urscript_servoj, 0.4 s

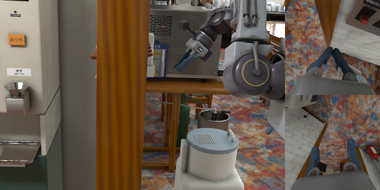R joints 121 1 43 112 25 -12 57, 314 -11 995, -3 22 -98, -63 -76 -15, 72. L joints 155 -4 12 110 59 -46 -117, 346 325 1200, -13 62 -77, 99 11 -9, 0. Torso joints 754. Camera -754 504 1491, 94 -6 -33, -5 -100 5
servoj([2.1163, 0.0099, 0.7539, 1.9573, 0.4279, -0.2116, 0.9895]) # right
rq_move(0) # right
servoj([2.7034, -0.0720, 0.2014, 1.9211, 1.0330, -0.8025, -2.0437]) # left
rq_move(255) # left
set_torso([0.754])

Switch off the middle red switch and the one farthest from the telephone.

servoj([2.1188, 0.0119, 0.7548, 1.9588, 0.4278, -0.2138, 0.9896]) # right
servoj([2.7111, -0.2092, 0.1229, 1.7274, 1.1639, -0.7477, -2.3097]) # left
rq_move(254) # left
set_torso([0.753])
